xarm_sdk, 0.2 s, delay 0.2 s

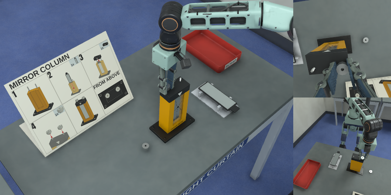R 641 182 241, 1 0 -100, -10 100 0, 24. Base. Camera 85 799 1128, 48 -45 -75, -69 -73 0
arm.set_servo_cartesian([641.4, 182.2, 241.4, -179.8, 0.5, -174.4])
arm.set_gripper_position(148)
base.move(0.0, 0.0, 0.0)

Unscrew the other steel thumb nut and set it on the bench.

arm.set_servo_cartesian([640.1, 181.1, 239.5, -179.6, 0.2, -199.6])
arm.set_gripper_position(240)
